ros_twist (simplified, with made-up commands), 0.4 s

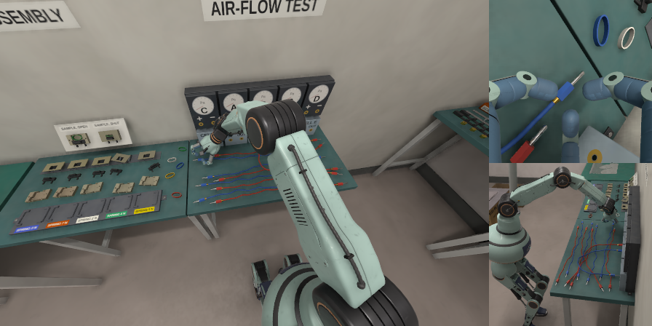R 582 328 48, 6 62 -78, 90 32 31, 28, tips 0 -22 132, 19 10 132, -19 11 132. Base. Head -10 54. Camera 46 197 693, 58 -10 -81, -17 -98 0

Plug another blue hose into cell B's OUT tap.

twist: {linear: {x: 0.033, y: 0.020, z: -0.056}, angular: {x: -0.01, y: -0.03, z: 0.06}}
gripper: {position: 0.020}
thumb: {thumb_x: 0.000, thumb_y: 0.006, thumb_z: -0.003}
index: {index_x: -0.008, index_y: -0.003, index_z: -0.003}
middle: {middle_x: 0.006, middle_y: -0.004, middle_z: -0.002}
cmd_vel: {linear: {x: 0.000, y: 0.000}, angular: {z: 0.000}}
head: {pan: 0.00, tilt: 0.00}
